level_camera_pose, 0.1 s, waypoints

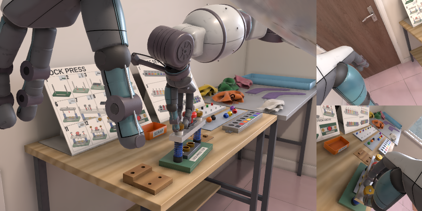R 62 250 793, -1 100 1, 46 0 89, 18, tips 19 37 153, 34 73 153, 8 76 153. L -86 81 269, 0 100 0, 88 0 -47, 119, tips 22 14 152, 30 -130 154, 6 -130 154. Base. Camera 387, 0 24 97, 100 -2 0
R515563448499600501546500589018t500500500i500500500m500500500 L478520317500600500588500453119t500500500i500500500m500500500 B500500500

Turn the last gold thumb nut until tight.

R516562449500600501562499578003t511524492i498492497m499489496 L479520317
